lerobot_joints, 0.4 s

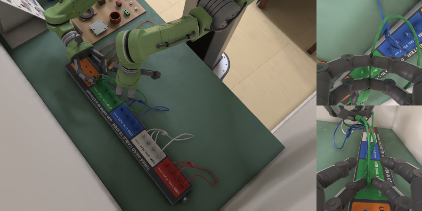R joints 15 14 33 25 110 -104 6, 596 -87 79, 26 94 -23, 96 -23 14, 32, tips 18 -24 147, 18 24 147, -18 10 148, -18 -10 147. L joints -16 12 51 46 137 132 -2, 577 30 128, 5 -10 -99, 87 48 0, 0, tips 18 8 131, 18 -5 131, -18 -6 131, -18 7 131. Torso joints 735. Base. Camera 856 308 980, -32 -17 -93, -61 79 6
{"right_j1.pos": 15.5, "right_j2.pos": 13.8, "right_j3.pos": 32.9, "right_j4.pos": 25.0, "right_j5.pos": 110.0, "right_j6.pos": -104.0, "right_j7.pos": 6.3, "right_grip.pos": 25, "right_thumb_x.pos": 18.4, "right_thumb_y.pos": -24.1, "right_thumb_z.pos": 146.6, "right_index_x.pos": 18.4, "right_index_y.pos": 24.0, "right_index_z.pos": 146.6, "right_middle_x.pos": -18.4, "right_middle_y.pos": 9.7, "right_middle_z.pos": 147.8, "right_ring_x.pos": -18.4, "right_ring_y.pos": -10.1, "right_ring_z.pos": 147.1, "left_j1.pos": -16.4, "left_j2.pos": 12.1, "left_j3.pos": 51.3, "left_j4.pos": 45.8, "left_j5.pos": 136.5, "left_j6.pos": 132.0, "left_j7.pos": -1.5, "left_grip.pos": 0, "left_thumb_x.pos": 18.0, "left_thumb_y.pos": 8.2, "left_thumb_z.pos": 131.3, "left_index_x.pos": 18.4, "left_index_y.pos": -5.1, "left_index_z.pos": 131.5, "left_middle_x.pos": -18.4, "left_middle_y.pos": -6.4, "left_middle_z.pos": 131.3, "left_ring_x.pos": -18.4, "left_ring_y.pos": 6.7, "left_ring_z.pos": 131.1, "t1.pos": 734.6, "forward.pos": 0.0, "left.pos": 0.0, "turn_left.pos": 0.0}

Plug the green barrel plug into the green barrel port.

{"right_j1.pos": 11.9, "right_j2.pos": 8.2, "right_j3.pos": 43.4, "right_j4.pos": 28.9, "right_j5.pos": 95.2, "right_j6.pos": -101.8, "right_j7.pos": 20.8, "right_grip.pos": 26, "right_thumb_x.pos": 18.4, "right_thumb_y.pos": -24.3, "right_thumb_z.pos": 146.6, "right_index_x.pos": 18.4, "right_index_y.pos": 24.7, "right_index_z.pos": 146.1, "right_middle_x.pos": -18.4, "right_middle_y.pos": -6.0, "right_middle_z.pos": 140.8, "right_ring_x.pos": -18.4, "right_ring_y.pos": 5.3, "right_ring_z.pos": 139.7, "left_j1.pos": -16.4, "left_j2.pos": 12.1, "left_j3.pos": 51.3, "left_j4.pos": 45.8, "left_j5.pos": 136.6, "left_j6.pos": 132.0, "left_j7.pos": -1.5, "left_grip.pos": 0, "left_thumb_x.pos": 18.1, "left_thumb_y.pos": -6.5, "left_thumb_z.pos": 120.5, "left_index_x.pos": 18.4, "left_index_y.pos": 16.7, "left_index_z.pos": 114.6, "left_middle_x.pos": -18.4, "left_middle_y.pos": 15.7, "left_middle_z.pos": 114.7, "left_ring_x.pos": -18.4, "left_ring_y.pos": -13.9, "left_ring_z.pos": 115.6, "t1.pos": 734.7, "forward.pos": 0.0, "left.pos": 0.0, "turn_left.pos": 0.0}
